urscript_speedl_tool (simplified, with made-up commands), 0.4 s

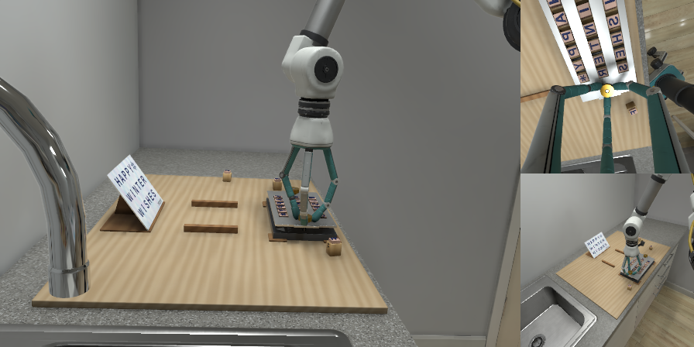R 107 302 854, 0 100 0, 74 0 -67, 22, tips 0 -18 199, 15 10 199, -15 8 199. Base. Camera 360, 1 25 97, 100 -5 0

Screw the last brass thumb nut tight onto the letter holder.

speedl(in_tool([-0.001, -0.001, 0.000, -0.01, 0.00, 0.57]), a=5)
rq_move(246)
set_thumb([0.000, 0.009, -0.003])
set_index([-0.011, -0.005, -0.004])
set_middle([0.010, -0.006, -0.005])
set_base([0.000, 0.000, 0.000])
